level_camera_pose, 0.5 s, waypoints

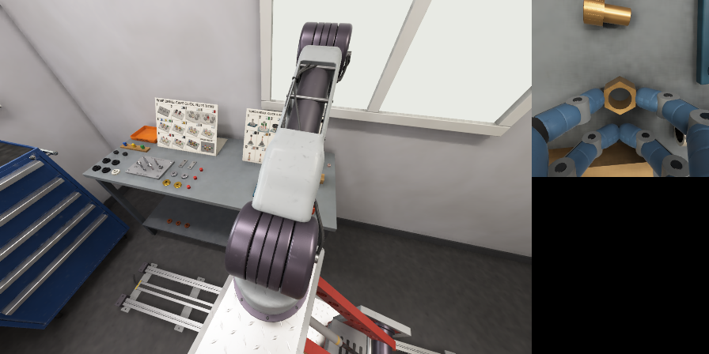R 174 697 625, 0 100 1, -93 0 37, 25, tips 19 -20 146, 18 21 146, -18 5 147, -18 -8 147. Base. Camera 1518, 0 72 69, 100 0 0
R543674406500600501407500537025t500500500i500500500m500500500r500500500 B500500500

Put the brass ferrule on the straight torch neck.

R543674406500600501407500537007t500511497i500483494m500482491r500517492
